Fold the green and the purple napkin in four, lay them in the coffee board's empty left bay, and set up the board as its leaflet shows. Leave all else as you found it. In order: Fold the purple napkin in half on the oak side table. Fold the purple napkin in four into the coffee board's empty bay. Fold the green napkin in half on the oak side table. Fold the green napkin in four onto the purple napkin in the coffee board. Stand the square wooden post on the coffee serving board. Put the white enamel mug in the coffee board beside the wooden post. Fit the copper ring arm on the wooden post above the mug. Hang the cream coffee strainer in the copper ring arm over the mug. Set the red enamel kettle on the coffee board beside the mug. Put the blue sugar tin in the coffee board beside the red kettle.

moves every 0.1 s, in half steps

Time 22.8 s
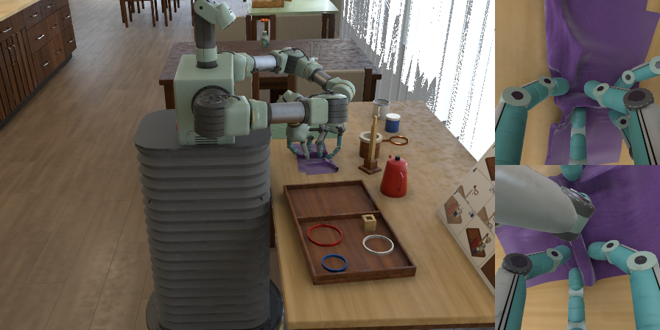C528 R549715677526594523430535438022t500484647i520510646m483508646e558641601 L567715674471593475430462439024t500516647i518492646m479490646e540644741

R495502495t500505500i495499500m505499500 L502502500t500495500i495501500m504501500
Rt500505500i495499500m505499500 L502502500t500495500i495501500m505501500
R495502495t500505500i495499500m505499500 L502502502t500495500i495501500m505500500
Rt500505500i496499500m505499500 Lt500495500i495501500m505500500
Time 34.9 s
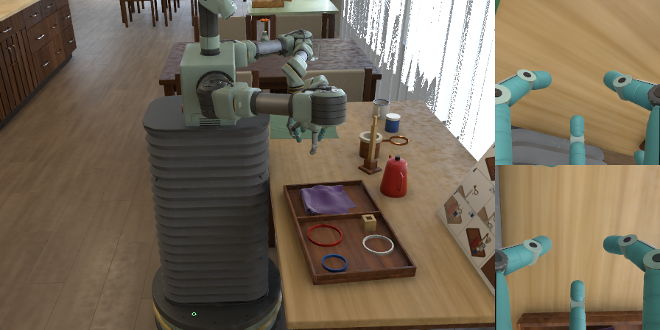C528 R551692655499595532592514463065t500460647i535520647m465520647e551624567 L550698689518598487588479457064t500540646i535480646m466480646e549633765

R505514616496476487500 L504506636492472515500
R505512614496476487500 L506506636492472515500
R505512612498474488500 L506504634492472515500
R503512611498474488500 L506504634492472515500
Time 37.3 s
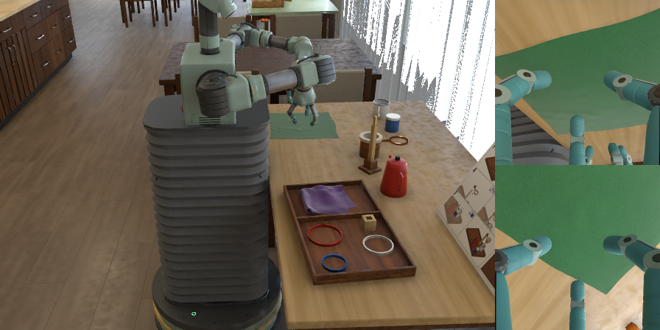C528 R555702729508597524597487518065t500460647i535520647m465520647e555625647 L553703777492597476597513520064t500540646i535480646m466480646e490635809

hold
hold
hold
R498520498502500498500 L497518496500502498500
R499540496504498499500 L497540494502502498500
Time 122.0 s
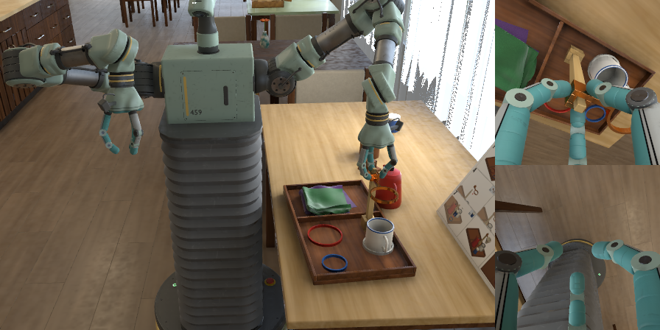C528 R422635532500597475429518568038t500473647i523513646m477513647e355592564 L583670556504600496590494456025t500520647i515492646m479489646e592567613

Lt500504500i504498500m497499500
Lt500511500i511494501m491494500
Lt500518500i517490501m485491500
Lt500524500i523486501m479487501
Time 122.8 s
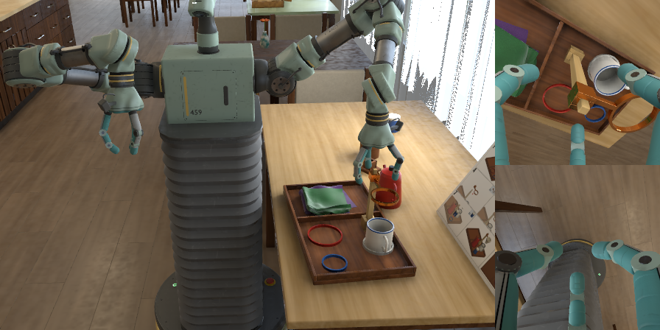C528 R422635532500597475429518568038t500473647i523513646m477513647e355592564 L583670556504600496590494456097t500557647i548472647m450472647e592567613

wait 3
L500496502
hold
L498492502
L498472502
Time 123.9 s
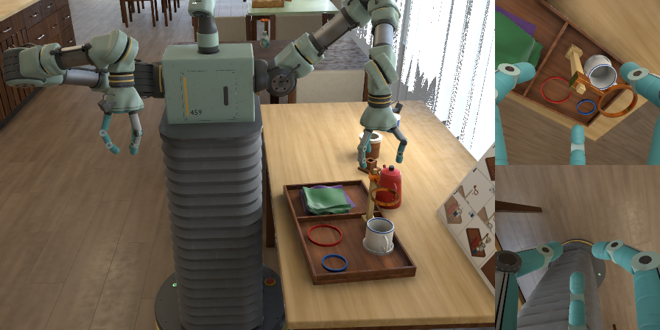C528 R422635532501597475429518568038t500473647i523513646m477513647e355592564 L585657559505600496596494473100t500558647i550471646m450471646e589562620

L536474592499420504500e506500592
L548512611499422504500e506506594
L551528618499426504500
L551536618500428502500
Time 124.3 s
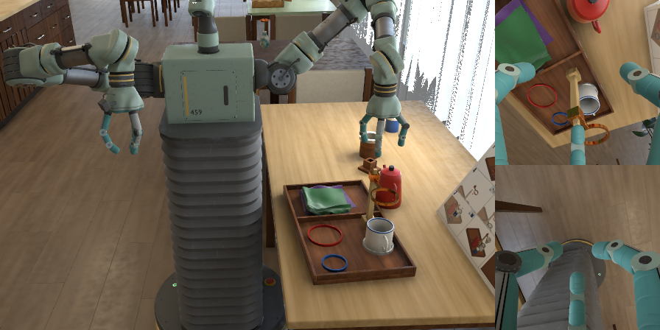C528 R422635532501597475429518568038t500473647i523513646m477513647e355592564 L593658577503600496598497519100t500558647i550471646m450471646e589562638

L549538618500430502500
L547538617502430502500
L547538619502430502500
L544538621502430502500
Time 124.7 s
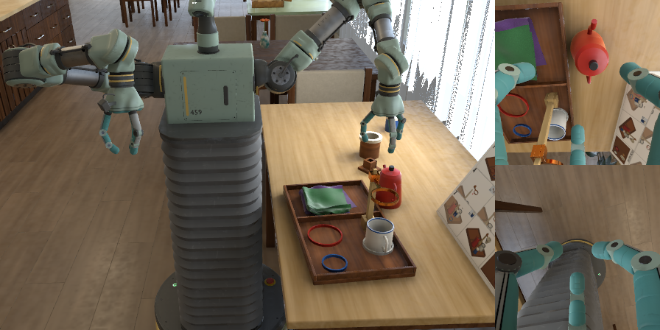C528 R422635532501597475429518568038t500473647i523513646m477513647e355592564 L601665598503600498581499558100t500558647i550471646m450471646e587563652

L540536622500430500500
L534536624500430500500
L528536625500430500500
L521536626500430500500
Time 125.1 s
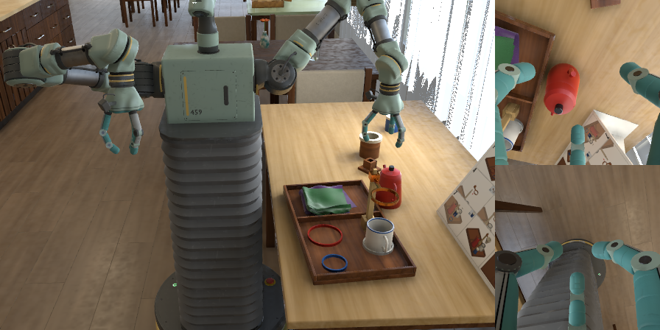C528 R422635532501597475429518568038t500473647i523513646m477513647e355592564 L607672619503600499550500587100t500558647i550471646m450471646e582563663

L517536627502430502500
L513534629502430502500e477502539
L509534628502430502500e482490512
L507534628502430500500e487484494
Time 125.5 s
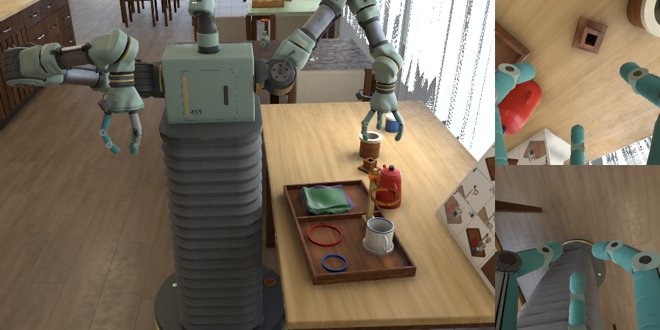C528 R422635532501597475429518568038t500473647i523513646m477513647e355593564 L609679641501600500509500600100t500558647i550471646m450471646e578564671

L509534630502430498500e495492495
L509534630502430498500e496508516
L509532630500430498500e498520532
L509534630500432500500e498528542
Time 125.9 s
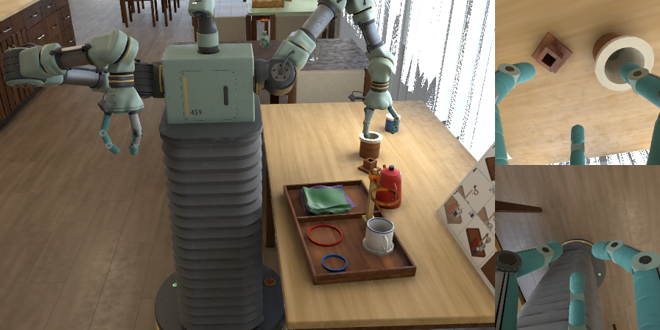C528 R422635532501597475429518568038t500473647i523513646m477513647e355593564 L610685664502600501467500594100t500558647i550471646m450471646e576565673

L509534626502432500500
L506524594502450500500
L501512551
hold
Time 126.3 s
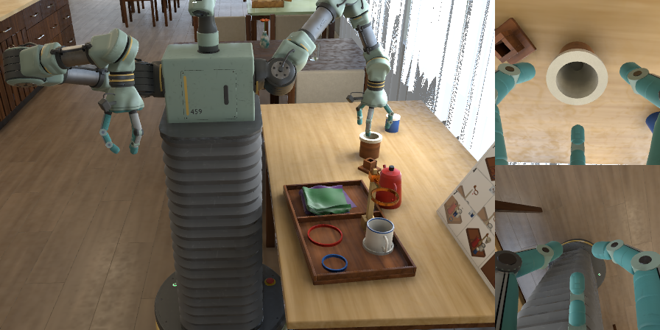C528 R422635532500597475429518568038t500473647i523513646m477513647e355592564 L611690679501600501443500582100t500558647i550471646m450471646e576570680

hold
hold
L500522500
L502546500
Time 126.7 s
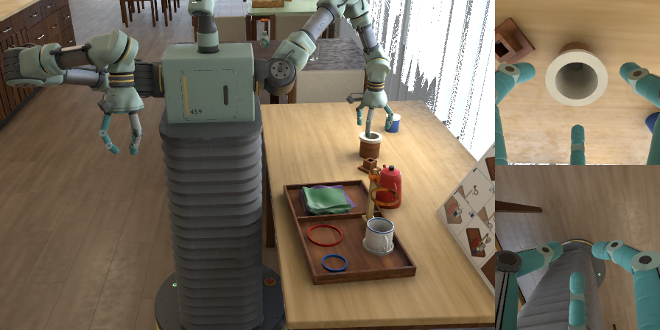C528 R422635532501597475429518568038t500473647i523513646m477513647e355592564 L611692679501600502443499582100t500558647i550471646m450471646e577570680

L502554500
L502544500
L500524500
hold
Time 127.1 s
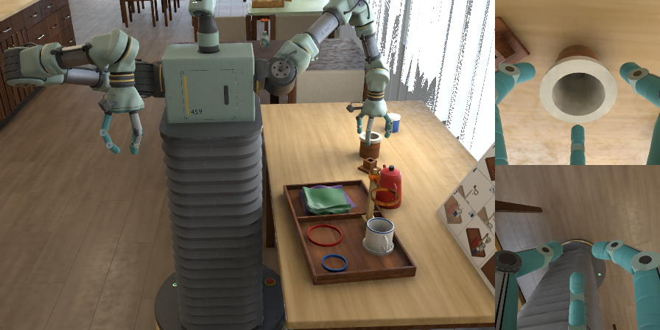C528 R422635532500597475429518568038t500473647i523513646m477513647e355592564 L612699678501600502443499582100t500558647i550471646m450471646e582576679

hold
hold
Lt500494499i495503500m505502500
hold
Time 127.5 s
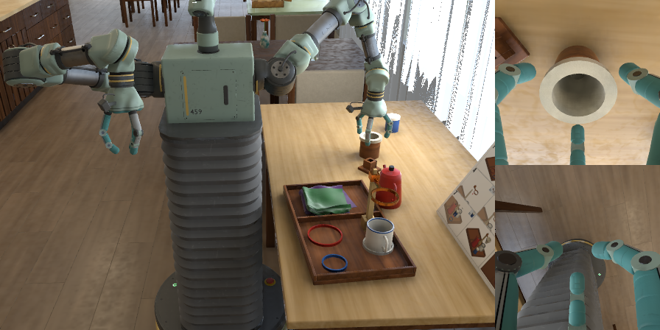C528 R422635532500597475429518568038t500473647i523513646m477513647e355592564 L612699678501600502443499582096t500555647i548472646m451472646e583576678

Lt500495500m505503500
Li495503500m505503500
Li495503500m505503500
Lt500504500m505503500
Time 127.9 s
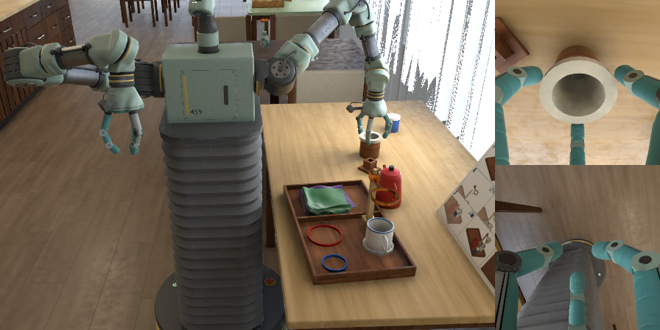C528 R422635532500597475429518568038t500473647i523513646m477513647e355592564 L612699678501600502443499582085t500553647i543475646m457475646e583576678

Li496503500m505503500
Li496503500m504503500
Li496502500m504502500
Lt500497500i497501500m503501500
Lt500493500i493503499m507503499
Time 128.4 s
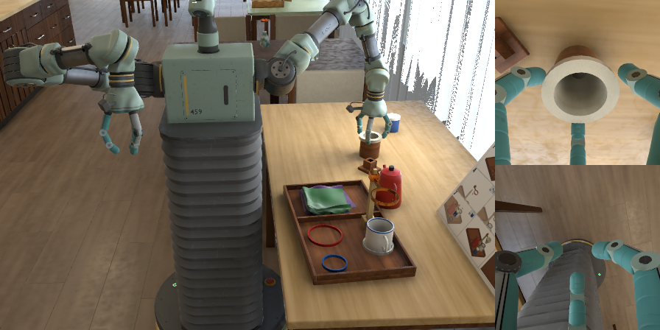C528 R422635532500597475429518568038t500473647i523513646m477513647e355592564 L612699678501600502443499582083t500556647i540478647m460478646e583576678

Lt500489499i489506498m511506498
Li488506498m512506498
hold
hold
L497498504
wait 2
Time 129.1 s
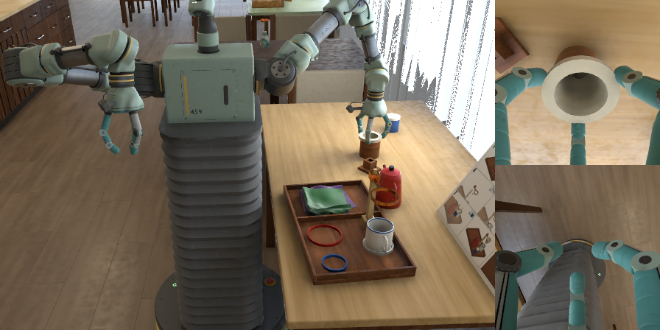C528 R422635532500597475429518568038t500473647i523513646m477513647e355592564 L612699678501600502443499582078t500551646i539478646m461479646e583576679

hold
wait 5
L500482502
L500454502
L498426502
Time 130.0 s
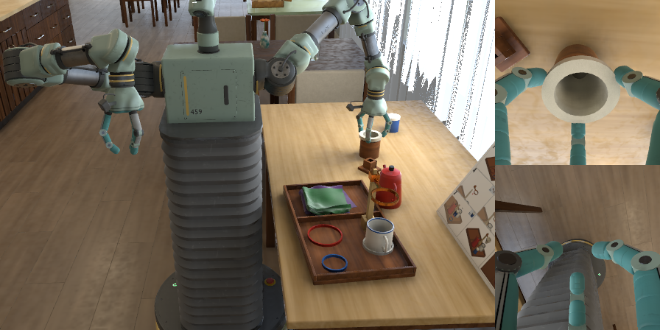C528 R422635532500597475429518568038t500473647i523513646m477513647e355592564 L612697679501600502443499582078t500551646i539478646m461479646e581574679

L496412501e461436473
L500414484500504500500e480432441
L510424455500512500500e497438417
L521442420498520500500e508452412
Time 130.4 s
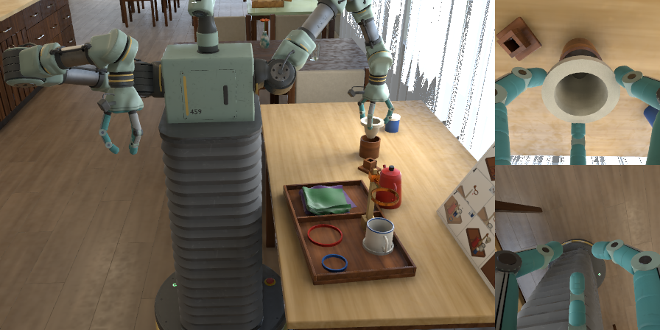C528 R422635532501597475429518568038t500473647i523513646m477513647e355592564 L612682676502600502445499583078t500551646i539478646m461479646e576563671

L526462397498522500500e517468416
L528476381498524502500i489505498m512504498e523482418
L529482375500524502500e525488421
L529484375500524500500
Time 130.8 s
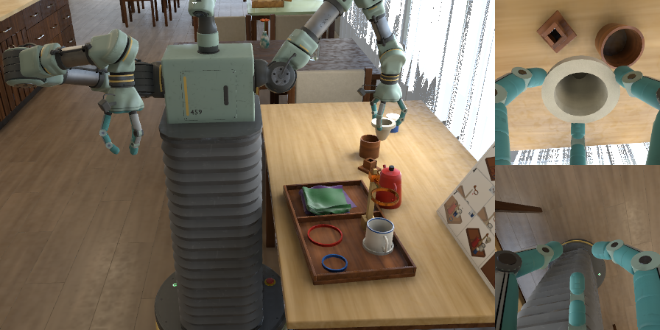C528 R422635532500597475429518568038t500473647i523513646m477513647e355593564 L618677656501600502457499590078t500551646i539478646m461478646e580558656

L529484375498524500500
L529484373498524500500
L529482373498524500500
L529482373498522500500
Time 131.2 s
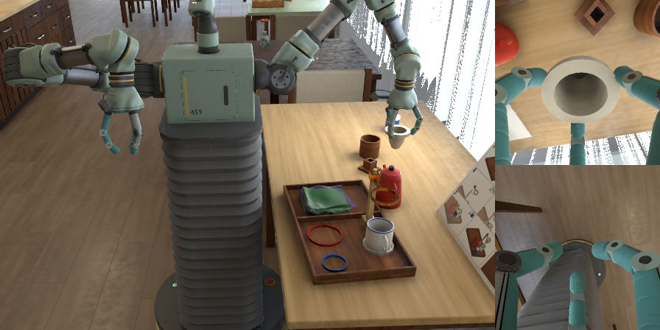C528 R422635532500597475429518568038t500473647i523513646m477513647e355592564 L623674633501600502471499596078t500551646i539478646m461478646e584557642

L529482373498522500500
L529482373498524500500e517512434
L529484373498524500500e519516436
L527482374498524500500e517520436
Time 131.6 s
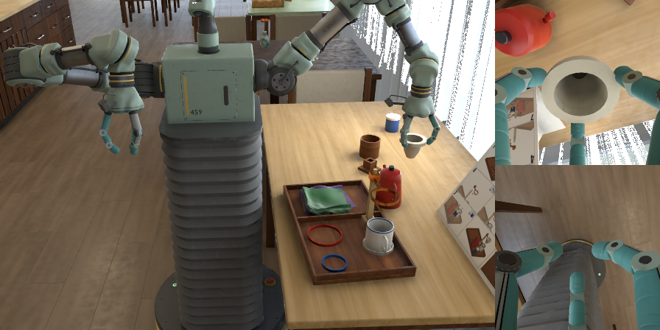C528 R422635532500597475429518568038t500473647i523513646m477513647e355592564 L629672611501600501484499599078t500551646i539478646m461478646e587559629

L525482374498524500500e515522433
L513480373498524500500e509520433
L497474372498526498500e501514432
L474470377498526498500
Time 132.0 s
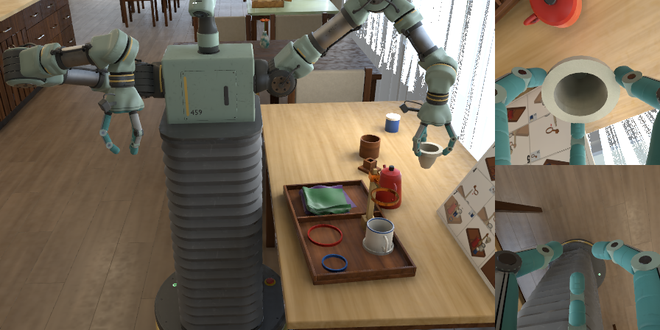C528 R422635532500597475429518568038t500473647i523513646m477513647e355592564 L633669588501600501499499600078t500551646i539478646m461478646e589562618

L453468385498528500500
L432466394500526500500t500494500i488504498e474486450
L416464404500526500500e478486469
L405464413498524500500e484488486
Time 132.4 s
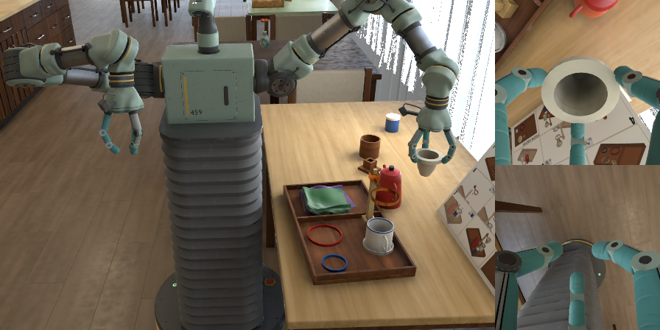C528 R422635532500597475429518568038t500473647i523513646m477513647e355592564 L623664568502600501515499599078t500551646i539478646m461478646e585560609

L402464416498524500500e493496493
L402464418498524500500e499502492
L402464418500524500500e504510484
L402464418500524502500e507516477
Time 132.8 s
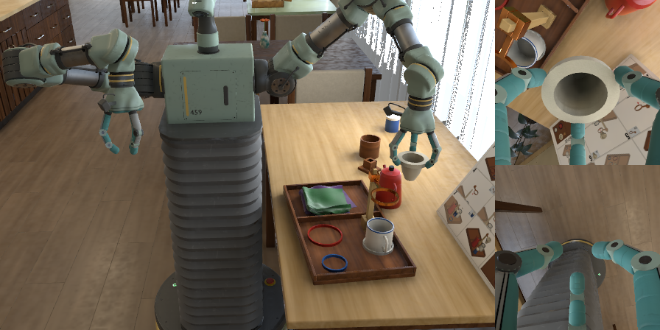C528 R422635532500597475429518568038t500473647i523513646m477513647e355592564 L606658553502600500530499595078t500551646i539478646m461478646e584559608

L400464416500522502500e508520469
L406472421498522502500e510526459
L413488428498524500500e511532451
L433512447498520500500e518542454
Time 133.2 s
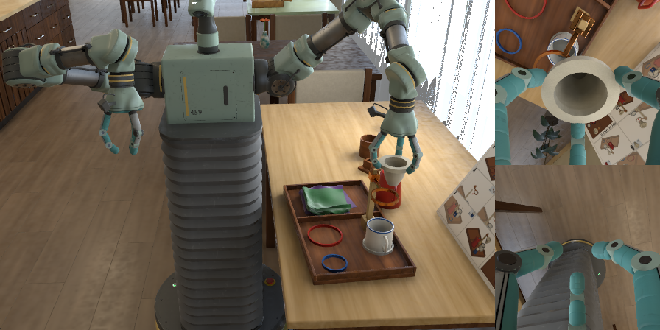C528 R422635532500597475429518568038t500473647i523513646m477513647e355592564 L590654538502600500543499590078t500551646i539478646m461478646e585563602

L462538471e523546463
L485558490
L498566502
L499556504
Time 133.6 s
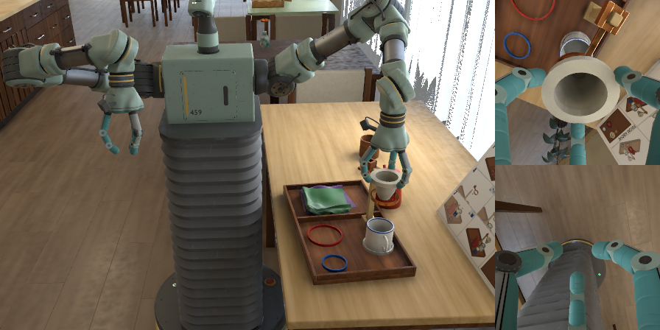C528 R422635532500597475429518568038t500473647i523513646m477513647e355592564 L585662534502600500547499588078t500551646i539478646m461478646e589570597

L497532504
hold
L498498502
hold
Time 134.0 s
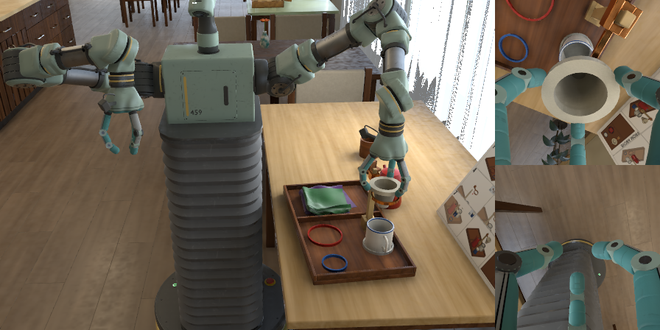C528 R422635532500597475429518568038t500473647i523513646m477513647e355592564 L585667534502600500547499588078t500551646i539478646m461478646e589572595

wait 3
L500496502
hold
hold
L500498502502500500500
L498502498504500499500
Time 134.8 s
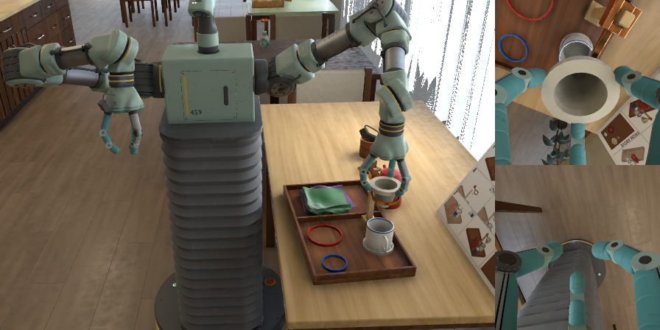C528 R422635532500597475429518568038t500473647i523513646m477513647e355592564 L585667534502600500547499588078t500551646i539478646m461478646e589572595

L499506496506500497500
L499508494508500497500
L499510496
L499510496504500499500
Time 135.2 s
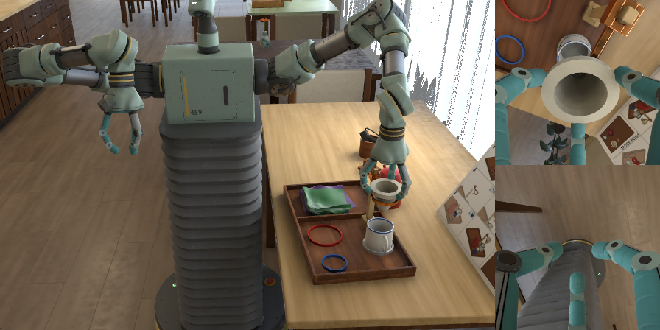C528 R422635532500597475429518568038t500473647i523513646m477513647e355592564 L586668533503600504547495588078t500551646i539478646m461478646e588573591

L498510500
L500510502
L500510502
L498512502
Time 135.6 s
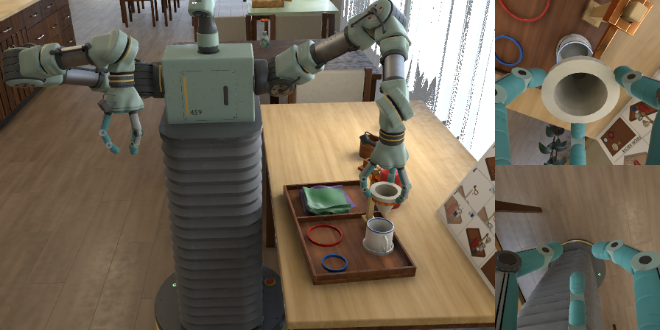C528 R422635532500597475429518568038t500473647i523513646m477513647e355592564 L586671532504600505547494588078t500551646i539478646m461478646e587574589

L498508502
L498496502
hold
hold
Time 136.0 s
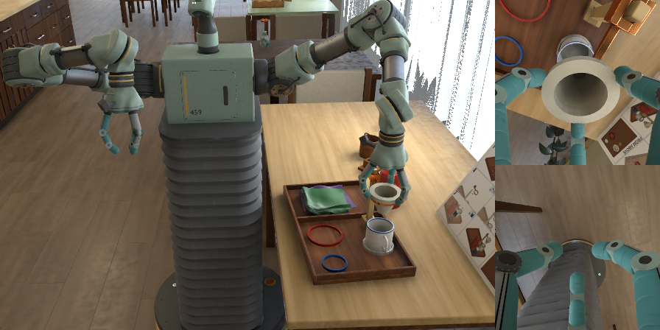C528 R422635532501597475429518568038t500473647i523513646m477513647e355592564 L585671532504600505547494588078t500551646i539478646m461478646e587574589

hold
L499498504
hold
Li489505498m512504498
Lt500497500i495502499m506502499
Lt500501500i500500501m499500500
L500496502t500502500i501499500m499499500
Lt500503500i502499500m498499500
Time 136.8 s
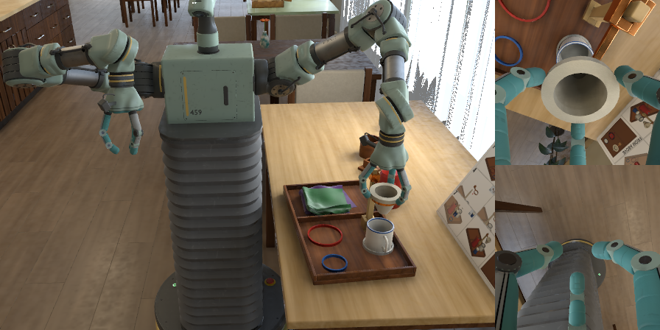C528 R422635532500597475429518568038t500473647i523513646m477513647e355592564 L586671532504600505547494588081t500552646i540477646m460477646e587574589

Lt500504500i503498500m497498500
Lt500506500i509495500m491495500
Lt500503500i508495500m492495500
hold
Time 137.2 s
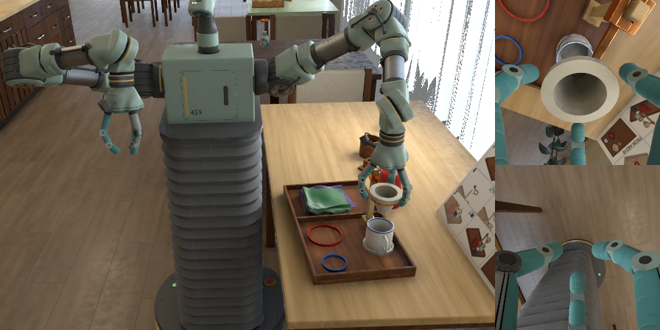C528 R422635532500597475429518568038t500473647i523513646m477513647e355592564 L586671532504600505547494588096t500557646i548473646m452473646e587574589

hold
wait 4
L497496504
L497472504500504500500
L497438504500510500500
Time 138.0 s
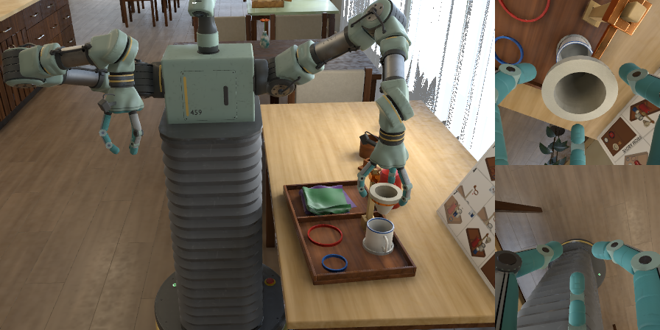C528 R422635532500597475429518568038t500473647i523513646m477513647e355592564 L586669532504600505548494587098t500557646i549472646m451472646e587573589

L503406510500522502500
L507390523499534504500
L517414551499546504500
L529458585499552504500
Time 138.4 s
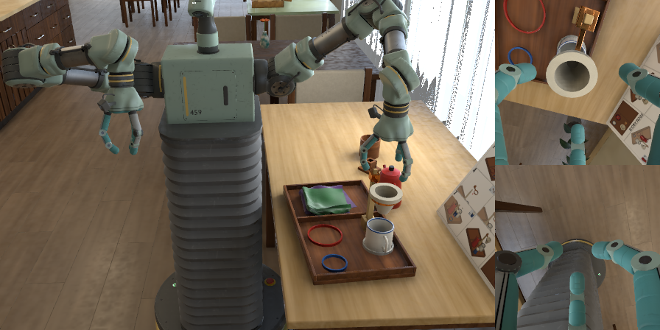C528 R422635532501597475429518568038t500473647i523513646m477513647e355592564 L587653537503600504566495575098t500557646i549472646m451472646e587567599

L540506610499554504500
L543534619499550504500
L543548617500546502500
L541554614500542502500
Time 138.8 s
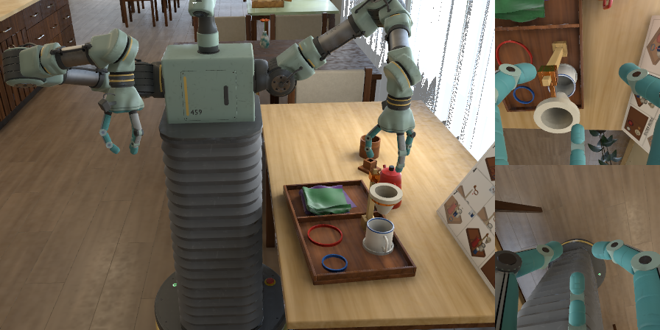C528 R422635532501597475429518568038t500473647i523513646m477513647e355592564 L595659557501600502585498552098t500557646i549472646m451472646e595570618

L537558612500540502500
L537558612500540502500
L537558612500540500500
L539558614500540500500
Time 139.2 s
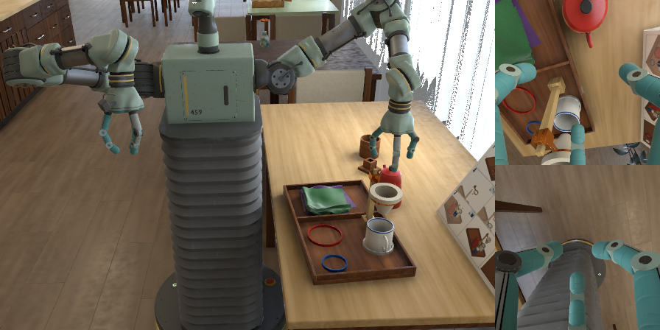C528 R422635532501597475429518568038t500473647i523513646m477513647e355592564 L602670576500600501595499530098t500557646i549472646m451472646e599574635

L539558614500540500500
L539558614500538502500
L528546591500530502500
L515526554
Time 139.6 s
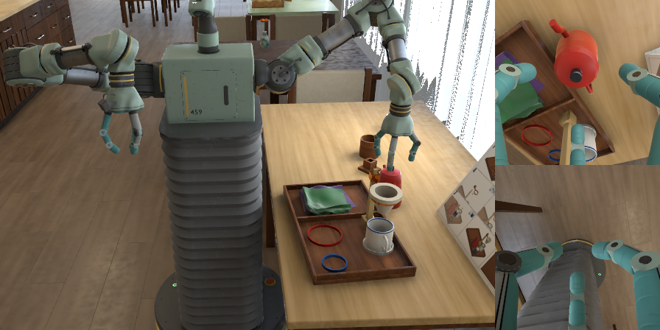C528 R422635532501597475429518568038t500473647i523513646m477513647e355592564 L608679594499600500600501509098t500557646i549472646m451472646e598576648

hold
L499498506500502498500
hold
hold
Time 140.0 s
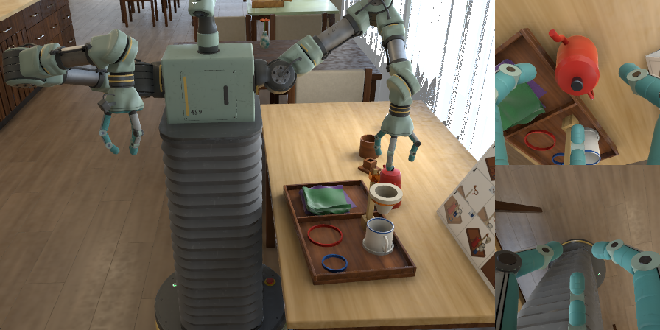C528 R422635532500597475429518568038t500473647i523513646m477513647e355592564 L608680595500600500600500507098t500557646i549472646m451472646e597576649

L498502502t500498500i499501500m501501500
L498524502t500497500i497502500m503501500
L498550500500502500500t500493500i492504500m508504500
L498570500t500499500i498501500m502501500
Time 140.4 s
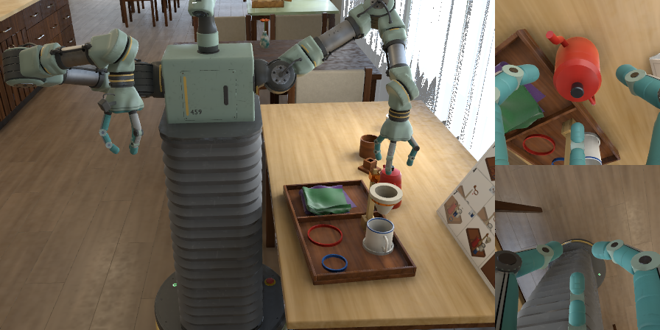C528 R422635532500597475429518568038t500473647i523513646m477513647e355592564 L608685595500600500600500507088t500553646i545474646m455474646e599578648

L498574500t500496500i495503500m506503500
L498562502t500500501i501500500m499499500
L497544504t500499500
L497522504
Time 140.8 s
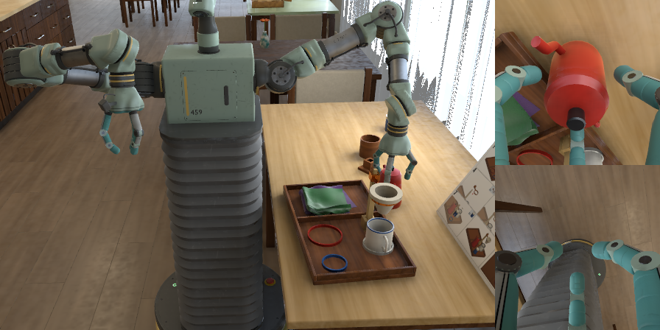C528 R422635532500597475429518568038t500473647i523513646m477513647e355592564 L608696595500600500600500506087t500552647i544475646m456474646e604585643

hold
L498500502
hold
hold
Lt500496500i496502500m504503500
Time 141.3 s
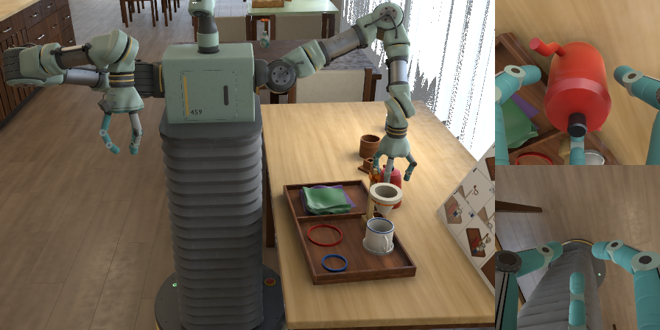C528 R422635532500597475429518568038t500473647i523513646m477513647e355592564 L608697595500600500600500506088t500552647i545474646m455474646e604586643

Lt500495500i495502500
Lt500495500i495502500m504503500
Lt500495500i496503500m504503500
Lt500495500i496503500m504502500
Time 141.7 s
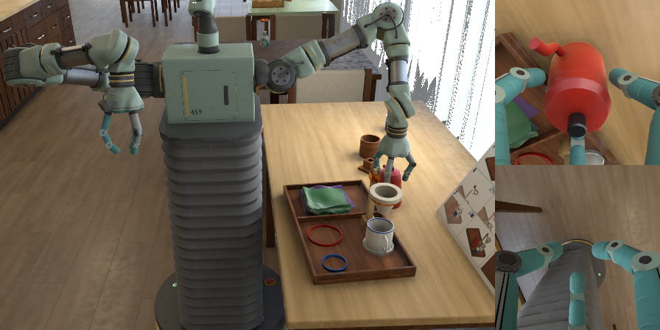C528 R422635532500597475429518568038t500473647i523513646m477513647e355592564 L608697595500600500600500506076t500545647i540477646m460477646e604586643

Lt500495500i496503500m504502500
Lt500495500i496502500m504502500
Lt500495500i496502500m504502500
Lt500495500i496502500m504502500
Lt500501500i499500500m504502500
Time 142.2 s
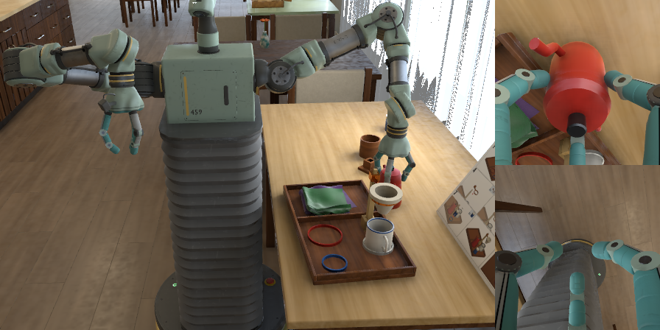C528 R422635532500597475429518568038t500473647i523513646m477513647e355592564 L608697595500600500600500506066t500540647i535480646m465480647e604586643

Lt500496499i496502499
Lt500489497i487508497m513507497
Lt500482495i479512493m520512493
Lt500481495i477513492m522513492
hold
hold
hold
L500496502
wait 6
L498490502
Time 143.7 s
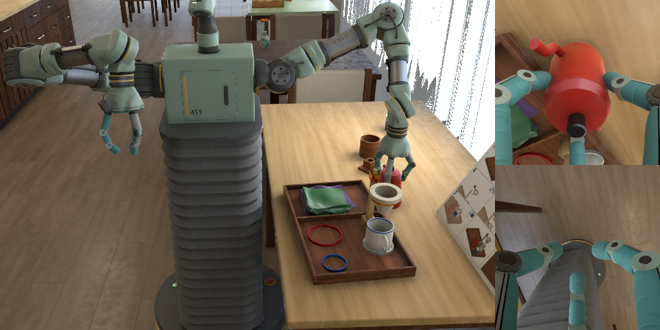C528 R422635532500597475429518568038t500473647i523513646m477513647e355592564 L608697595500600500600500506063t500538646i534480646m466480646e604586643

L498456502
L498416502
L496380501
L490366499500498500500
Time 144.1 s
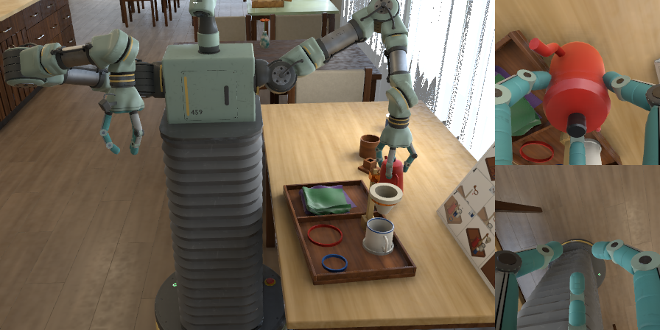C528 R422635532500597475429518568038t500473647i523513646m477513647e355592564 L608686595500600500600500506062t500538646i534480646m466480646e600579646

L465374487
L439394472500496500500e464452509
L409432457
L392466447
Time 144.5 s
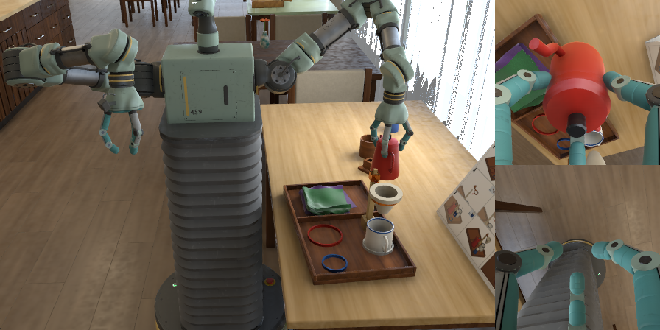C528 R422635532500597475429518568038t500473647i523513646m477513647e355592564 L599668591500600500600500508062t500538646i534480646m466480646e593569649

L380494444500498500500
L379510441
L379520441
L381524438498496502500
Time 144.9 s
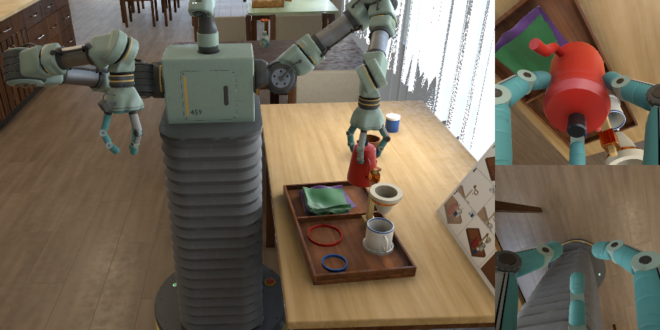C528 R422635532500597475429518568038t500473647i523513646m477513647e355592564 L579669580501600501600499509062t500538646i534480646m466480646e595569635

L386526430
L396528421
L409532409500498502500e479520340
L421534397
